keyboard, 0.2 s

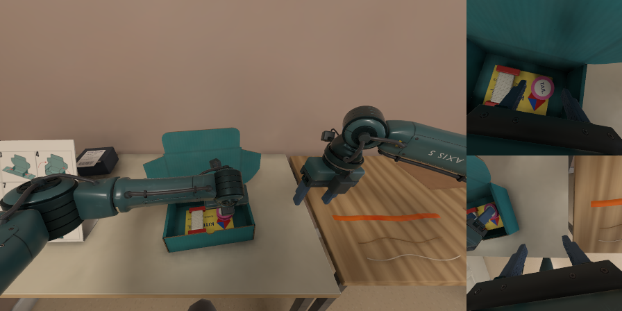R 196 351 308, -15 98 9, 98 13 15, 70. L -27 453 378, -8 86 50, 99 0 16, 70. Base. Camera 528, 0 58 81, 100 0 0

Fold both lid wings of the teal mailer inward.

R> a31 r16 w28 k1 q9 j1 z3 L> a3 r40 s14 k1 e1
